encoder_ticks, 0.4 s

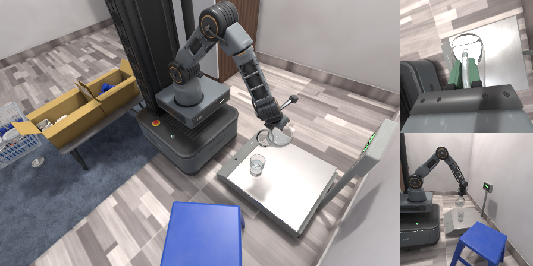R joints -4 34 111 57 43 -127, 510 134 392, 5 57 -82, 99 -11 -1, 13. Torso joints 8. Camera 742 -488 1044, -53 41 -74, 70 70 -11
2008,2435,3316,2698,2534,603,13,8

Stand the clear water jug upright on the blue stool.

2025,2293,3288,2397,2601,879,0,8
